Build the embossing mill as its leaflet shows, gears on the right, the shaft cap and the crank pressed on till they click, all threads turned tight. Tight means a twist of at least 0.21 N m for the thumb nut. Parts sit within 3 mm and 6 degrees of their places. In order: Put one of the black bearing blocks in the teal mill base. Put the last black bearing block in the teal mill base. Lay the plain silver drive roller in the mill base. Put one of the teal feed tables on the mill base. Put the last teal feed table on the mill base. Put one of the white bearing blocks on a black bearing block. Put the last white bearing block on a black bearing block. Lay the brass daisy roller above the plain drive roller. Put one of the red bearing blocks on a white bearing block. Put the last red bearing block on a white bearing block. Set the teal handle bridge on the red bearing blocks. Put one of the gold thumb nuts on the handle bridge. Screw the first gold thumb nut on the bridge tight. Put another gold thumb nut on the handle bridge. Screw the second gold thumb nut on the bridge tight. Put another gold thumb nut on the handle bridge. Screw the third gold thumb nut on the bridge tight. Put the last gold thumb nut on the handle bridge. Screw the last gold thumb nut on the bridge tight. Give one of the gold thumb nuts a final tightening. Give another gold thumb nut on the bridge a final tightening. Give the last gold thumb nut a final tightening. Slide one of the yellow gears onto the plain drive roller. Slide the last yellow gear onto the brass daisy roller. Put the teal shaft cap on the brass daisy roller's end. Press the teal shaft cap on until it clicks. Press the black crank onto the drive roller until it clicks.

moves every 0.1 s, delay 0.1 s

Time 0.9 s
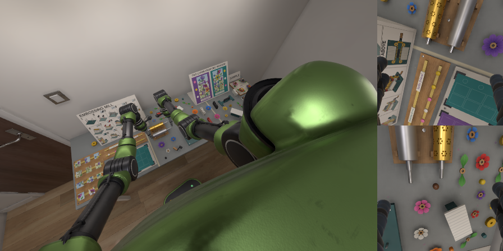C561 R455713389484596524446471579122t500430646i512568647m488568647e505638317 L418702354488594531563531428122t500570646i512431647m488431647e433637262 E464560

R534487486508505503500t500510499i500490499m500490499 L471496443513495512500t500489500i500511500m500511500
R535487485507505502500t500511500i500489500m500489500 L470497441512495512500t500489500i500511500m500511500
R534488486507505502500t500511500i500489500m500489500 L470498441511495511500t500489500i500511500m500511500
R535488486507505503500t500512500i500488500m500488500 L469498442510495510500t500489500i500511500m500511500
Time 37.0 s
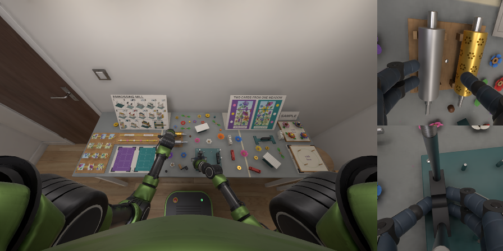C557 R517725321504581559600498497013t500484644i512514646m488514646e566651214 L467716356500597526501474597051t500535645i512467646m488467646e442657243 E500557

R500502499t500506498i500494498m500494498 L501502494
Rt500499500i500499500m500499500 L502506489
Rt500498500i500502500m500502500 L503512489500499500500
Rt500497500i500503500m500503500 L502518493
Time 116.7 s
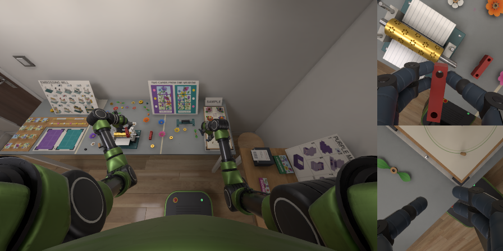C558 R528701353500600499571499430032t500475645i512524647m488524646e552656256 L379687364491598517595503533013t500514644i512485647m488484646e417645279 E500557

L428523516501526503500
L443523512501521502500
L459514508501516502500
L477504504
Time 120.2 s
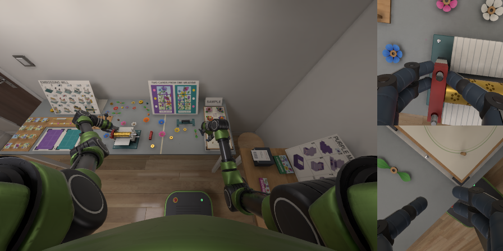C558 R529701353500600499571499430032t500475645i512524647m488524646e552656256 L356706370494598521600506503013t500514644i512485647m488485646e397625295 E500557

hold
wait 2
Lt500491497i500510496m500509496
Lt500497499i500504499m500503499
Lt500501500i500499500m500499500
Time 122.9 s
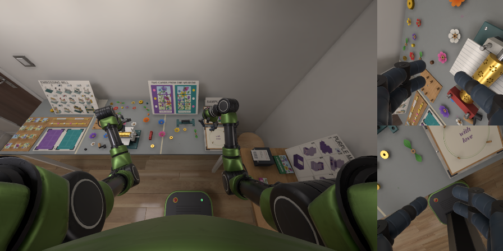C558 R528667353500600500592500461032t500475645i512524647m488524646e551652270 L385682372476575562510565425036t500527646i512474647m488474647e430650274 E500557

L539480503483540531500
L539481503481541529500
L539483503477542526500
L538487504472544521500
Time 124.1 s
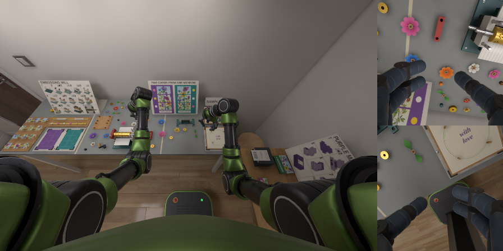C558 R528667353500600500592500461032t500475645i512524647m488524646e551652270 L421673376499600503400499498036t500527646i512474647m488474647e441643291 E500557

hold
L501499499
hold
hold
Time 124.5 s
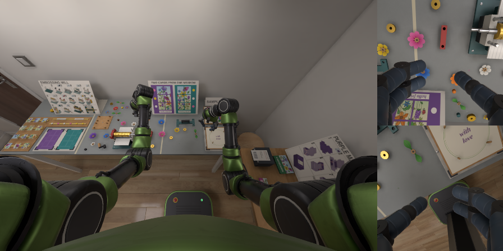C558 R528667353500600500592500461032t500475645i512524647m488524646e551652270 L422673376500600500400500504036t500527646i512474647m488474647e442642293 E500557

hold
hold
R499499499 L500500498
hold
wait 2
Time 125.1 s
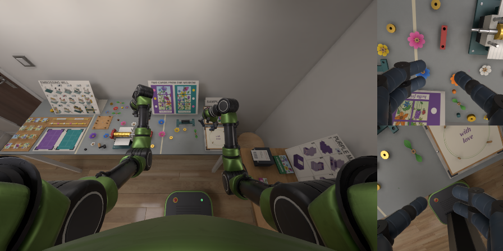C558 R528667353500600500592500461032t500475645i512524647m488524646e551652270 L422674376500600500400500504036t500527646i512474647m488474647e442642292 E500557

L500499499
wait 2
R500501499 L500500499
R500506499e500506502 L500505499e500506501
R500514499e500513502 L500513499e500513501
R501522499e500521502 L500522499e500521501
R501529499e500525500 L500529499e500525500
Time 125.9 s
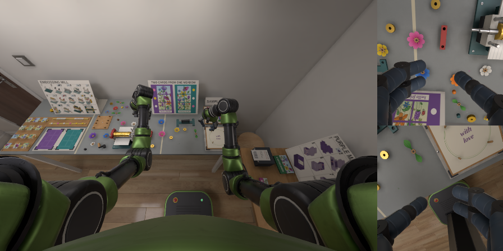C558 R528667353500600500592500461032t500475645i512524647m488524646e551652270 L422674376500600500400500504036t500527646i512474647m488474647e441642292 E500557

R501532499e500527499 L500532499e500527500
R500531498e500527500 L501530499e500527500
R500528498e500527501 L501527499e500527501
R500526498e500527502 L501526499e500527501
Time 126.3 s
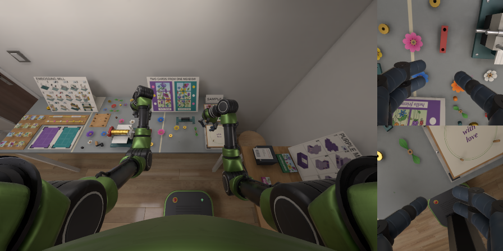C558 R528669353500600500592500461032t500475645i512524647m488524646e551652269 L422675376500600500400500504036t500527646i512474647m488474647e442642292 E500557

R500526499e500527503 L500526499e500527501
R500527499e500527502 L500527499e500527501
R500526499e500527502 L500526499e500527501
R500527499e500527502 L500527499e500527501
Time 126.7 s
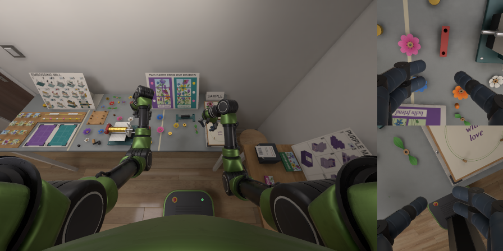C558 R528668353500600500592500461032t500475645i512524647m488524646e551654269 L422675376500600500400500504036t500527646i512474647m488474647e442644292 E500557

R500527499e500527502 L500527499e500527501
R500527499e500527502 L500526499e500527501
R500523499e500526504 L500523499e500527502
R500517499e500523505 L500517499e500523502
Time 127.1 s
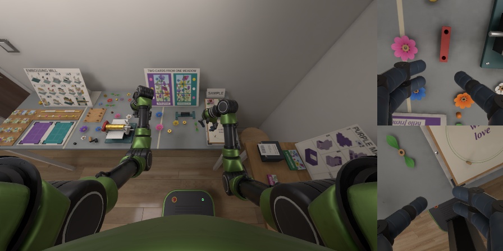C558 R528668353500600500592500461032t500475645i512524647m488524646e551652269 L422675376500600500400500504036t500527646i512474647m488474647e442642292 E500557

hold
hold
hold
hold
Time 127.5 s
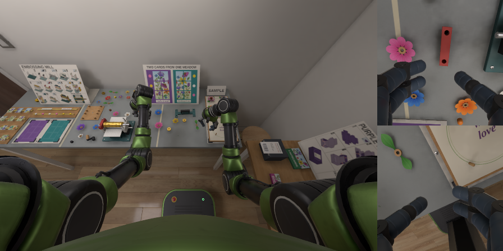C558 R528666353500600500592500461032t500475645i512524647m488524646e551652270 L422673376500600500400500504036t500527646i512474647m488474647e441642292 E500557

L497508500
L495517501501499501500
L494524502
L496525501
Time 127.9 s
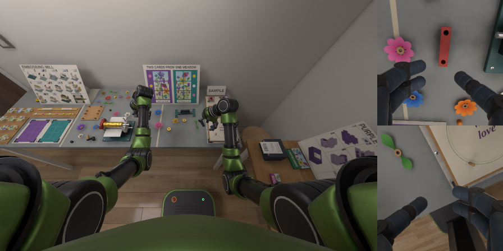C558 R528667353500600500592500461032t500475645i512524647m488524646e551652270 L421677377500600500400500504036t500527646i512474647m488474647e441642292 E500557

L498518500
L499510499500500500500
L500503499
R501500499
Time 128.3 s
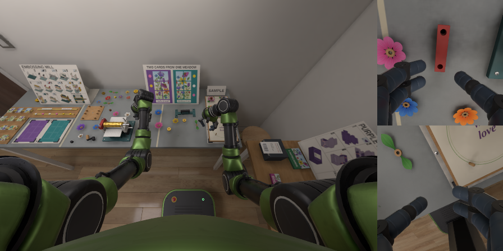C558 R528667353500600500592500461032t500475645i512524647m488524646e551652270 L420682377500600500400500503036t500527646i512474647m488474647e441643291 E500557

hold
hold
L500502499
L500506499
L500512499500499500500
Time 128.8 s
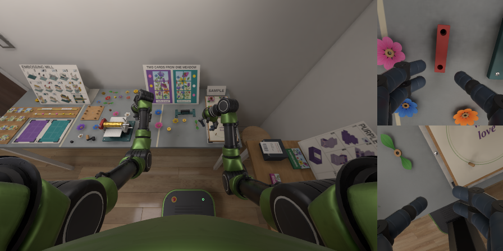C558 R528667353500600500592500461032t500475645i512524647m488524646e551652270 L420684377500600500400500503036t500527646i512474647m488474647e441643291 E500557

L500518499
L500522499
L500524499
L500519499
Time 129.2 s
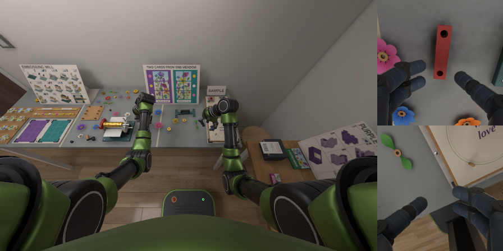C558 R528667353500600500592500461032t500475645i512524647m488524646e551652270 L420691377500600500400500503036t500527646i512474647m488474647e441643290 E500557

L500513500500500500500
L500507499
hold
hold
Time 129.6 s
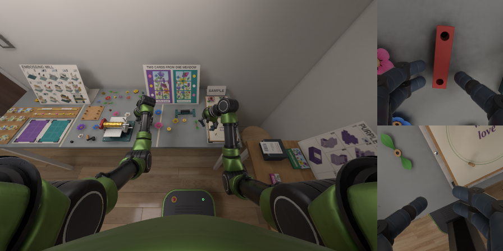C558 R528667353500600500592500461032t500475645i512524647m488524646e551652270 L420694377500600500400500503036t500527646i512474647m488474647e441643290 E500557

Lt500495500i500505500m500505500
Lt500494500i500506500
Lm500505500
Lt500494500i500506500m500506500
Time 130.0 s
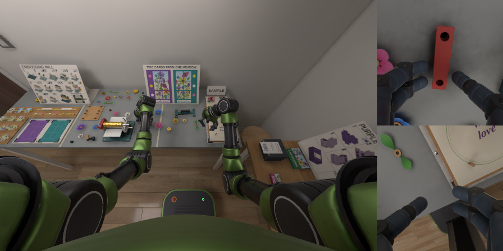C558 R528667353500600500592500461032t500475645i512524647m488524646e551652270 L420694377500600500400500503027t500522646i512479647m488479647e441643290 E500557

Lt500494500i500506500m500505500
Lt500494500i500506500m500506500
Lt500494500i500506500m500506500
Lt500497500i500506500m500506500
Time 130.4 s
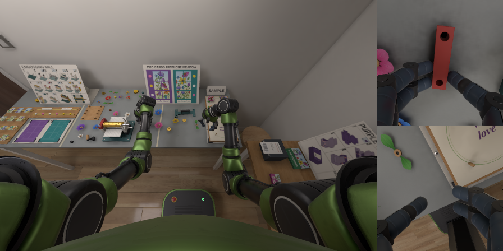C558 R528667353500600500592500461032t500475645i512524647m488524646e551652270 L420694377500600500400500503015t500517646i512485648m488485648e441643290 E500557

Lt500496499i500503499m500503499
Lt500490496i500507497m500507497
Lt500485493i500511495m500510495
Lt500484492i500512495m500511495
Lt500484493i500513495m500512495
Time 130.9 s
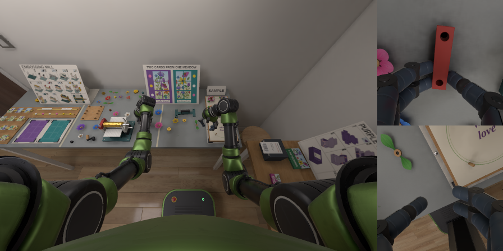C558 R528667353500600500592500461032t500475645i512524647m488524646e551652270 L420694377500600500400500503013t500515645i512485647m488485647e441643290 E500557

Lm500513495
hold
hold
R498499502501495500500 L500491499
R497499505503489501500 L497480499
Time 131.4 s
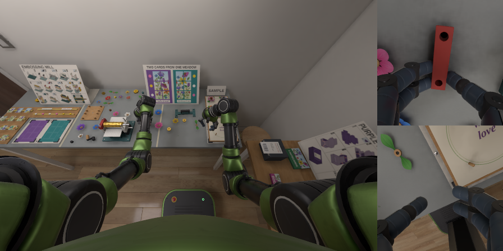C558 R528667353500600501592500462032t500475645i512524647m488524646e551652270 L420693377500600500400500503013t500514645i512485647m488485647e441643290 E500557

R493499511507478501500 L488459496500500499500
R490500517511467501500 L475441493500499499500
R487500524516458500500 L457428488500499498500
R484500529521452499500 L442426484500498498500
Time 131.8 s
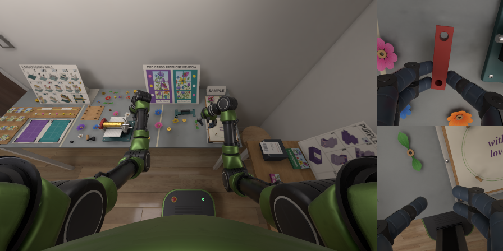C558 R525667359498599511600503493032t500475645i512524647m488524646e550651274 L413677376501600500400501502013t500514645i512485647m488485647e438643291 E500557

R482500532525450497500 L436439481500498498500
R482500533528449495500 L439456482
R482500533531450491500 L454475486500499499500
R482500534532452488500 L470488490
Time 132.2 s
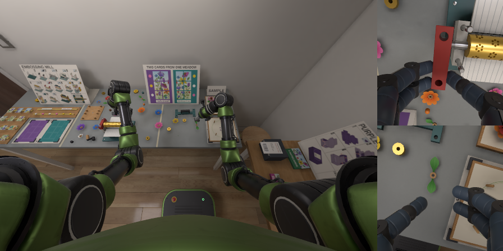C558 R519667370489593536588491547032t500475645i512524647m488524646e549649279 L394661370503600501400503500013t500514645i512485647m488485647e430640294 E500557

R482500533532454484500 L485495494499499500500
R483501532531456480500
R484501530529457477500
R484503528526459474500
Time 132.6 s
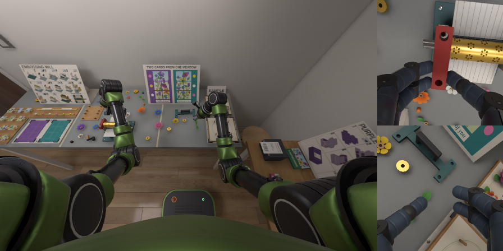C558 R513667383481576562543450575032t500475645i512524647m488524646e546647282 L390660369503600500400503499013t500514645i512485647m488485647e428640294 E500557

R485504525522460470500
R485504522519461468500
R486504519516462466500 Lt500486494i500514494
R487505517513463465500
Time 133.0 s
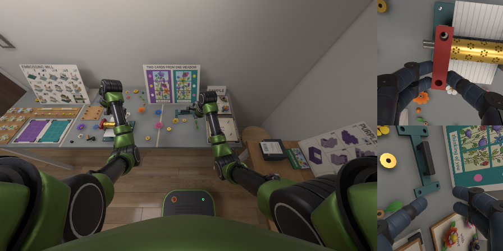C558 R508669391478570568495429571032t500475645i512524647m488524646e541645286 L390660369503600500400503499013t500514645i512485647m488485647e428640294 E500557

R488505517512464464500
R488505517511464464500
R488505517512464464500
R488505516511463464500
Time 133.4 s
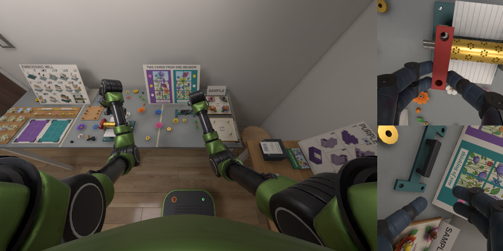C558 R504671397478570568441435548032t500475645i512524647m488524646e536642288 L390660369503600500400503499013t500514645i512485647m488485647e428640294 E500557

R489505515510463463500
R489505514508463463500
R490505511505462463500
R491504509501461463500
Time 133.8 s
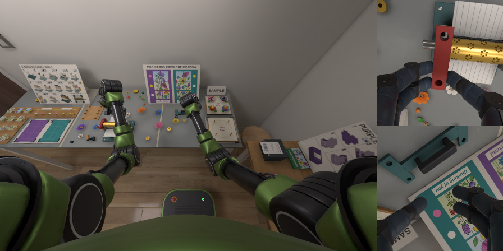C558 R500673402479573565407465509032t500475645i512524647m488524646e532641289 L390660369503600500400503499013t500514645i512485647m488485647e428640294 E500557

R492504506496460464500
R493503504492458464500
R494504502487456466500
R494504500485454468500
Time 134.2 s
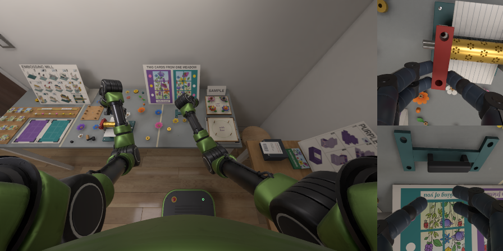C558 R497675403483585550407503464032t500475645i512524647m488524646e529638292 L390660369503600500400503499013t500514645i512485647m488485647e428640294 E500557

R494504500482453471500
R494504500481451474500
R494504501481450478500
R495504501482449482500
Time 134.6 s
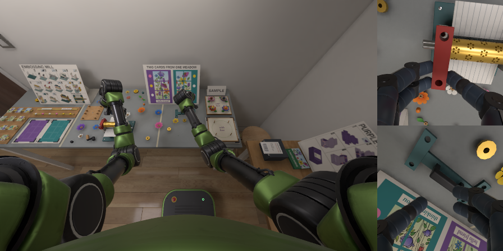C558 R495677403492597522443514419032t500475645i512524647m488524646e527633298 L390660369503600500400503499013t500514645i512485647m488485647e428640294 E500557

R495503503484451486500
R495503504487455490500
R496502504490465494500
R498502502494476497500
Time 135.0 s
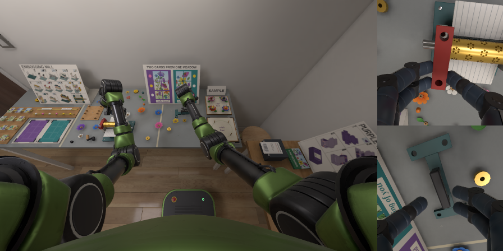C558 R493679404499600503492503400032t500475645i512524647m488524646e526627305 L390660369503600500400503499013t500514645i512485647m488485647e428640294 E500557

R499500501497486499500
R500500499
hold
Lt500487495i500514494m500514495
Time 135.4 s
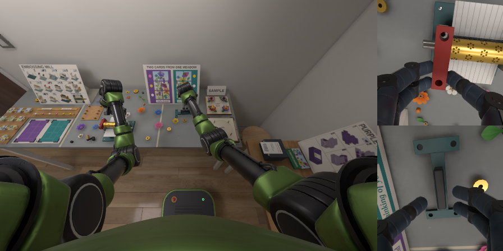C558 R492679404500600500505500400032t500475645i512524647m488524646e527625306 L390660369503600500400503499013t500514645i512485647m488485647e428640294 E500557

hold
hold
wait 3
R502499498
L501498500
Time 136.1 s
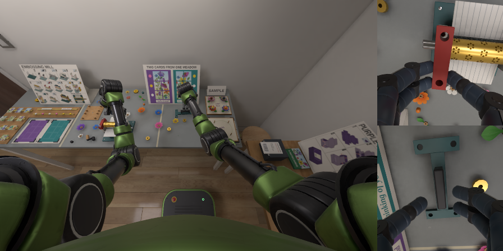C558 R493679404500600500504500400032t500475645i512524647m488524646e527626306 L390660369503600500400503499013t500515645i512485647m488485647e428640294 E500557

hold
R501499499
hold
hold
L502503498501500500500
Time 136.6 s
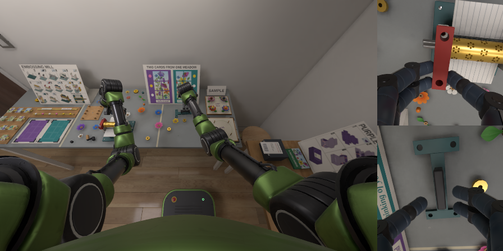C558 R493679404500600500504500400032t500475645i512524647m488524646e527626306 L390660369503600500400503499013t500515645i512485647m488485647e428640294 E500557

L502506498
L503509498
L502509499501500500500
L502510499
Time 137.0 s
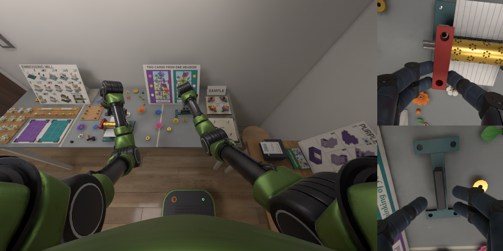C558 R493679404500600500504500400032t500475645i512524647m488524646e527626306 L390662369503600501400503499013t500515645i512485647m488485647e428641292 E500557

L501510499
L501508499
L501506499
hold
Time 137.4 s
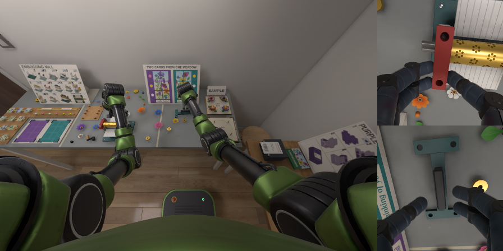C558 R493679404500600500504500400032t500475645i512524647m488524646e527626306 L390666369503600501400503499013t500515645i512485647m488485647e429641291 E500557

hold
hold
hold
L501505499
L500510499
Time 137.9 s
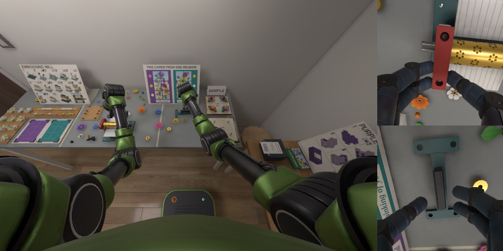C558 R493679404500600500504500400032t500475645i512524647m488524646e527626306 L390666369503600501400503499013t500515645i512485647m488485647e429642291 E500557

L500515499
L500515499501500501500
L501511499
L501506499
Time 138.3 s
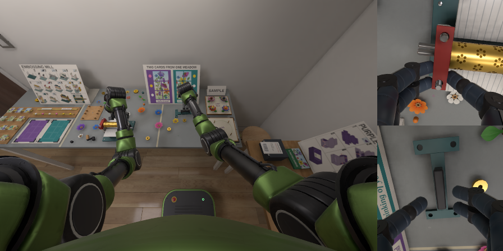C558 R493679404500600500504500400032t500475645i512524647m488524646e527626306 L390672369503600502400503499013t500515645i512485647m488485647e429643289 E500557

hold
hold
hold
R500501499 Lt500493498i500507498m500507498
